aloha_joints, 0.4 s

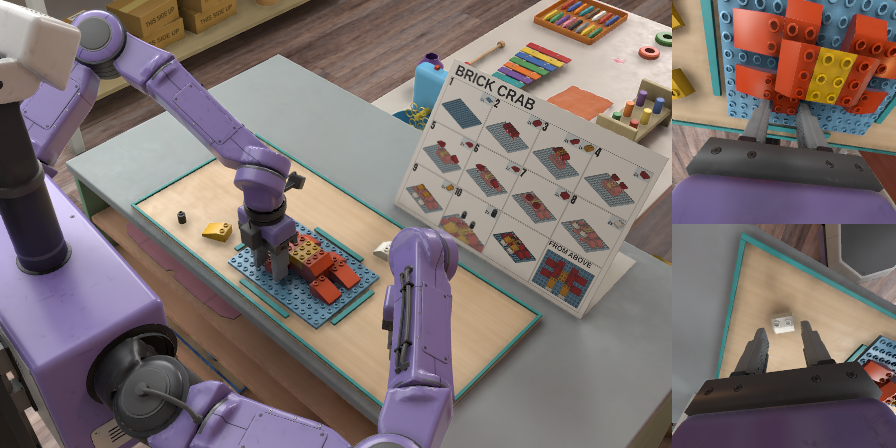R joints 113 71 73 116 -46 -111 40, 445 -300 56, 0 0 -100, -64 77 0, 46. L joints 125 16 61 110 97 77 62, 402 6 35, 0 0 -100, 10 -99 0, 38. Torso joints 604. Base. Camera -111 -772 1004, 47 55 -68, 76 -65 0
[2.188, 0.287, 1.067, 1.916, 1.695, 1.335, 1.090, 0.41, 1.965, 1.238, 1.268, 2.026, -0.798, -1.930, 0.705, 0.49, 0.604, 0.000, 0.000, 0.000]

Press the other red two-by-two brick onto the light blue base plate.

[2.212, 0.301, 1.080, 1.917, 1.711, 1.365, 1.065, 0.41, 1.965, 1.238, 1.268, 2.025, -0.799, -1.930, 0.705, 0.49, 0.604, 0.000, 0.000, 0.000]
